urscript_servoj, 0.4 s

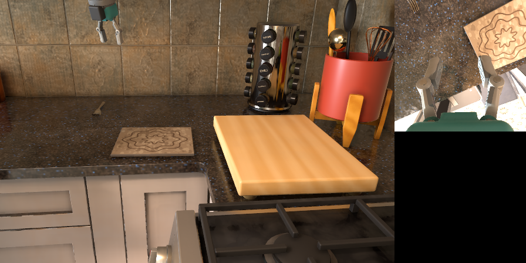R joints -50 98 91 7 -72 -13, 502 571 1203, 10 31 -95, 89 -46 -5, 41. Torso joints 888. Camera 636 -370 1309, 11 92 -38, 99 -11 2
servoj([-0.8692, 0.098, 0.091, 0.1249, -1.2652, -0.2352])
rq_move(104)
set_torso([0.888])

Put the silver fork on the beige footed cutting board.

servoj([-0.9691, 0.100, 0.093, 0.2075, -1.2049, -0.4359])
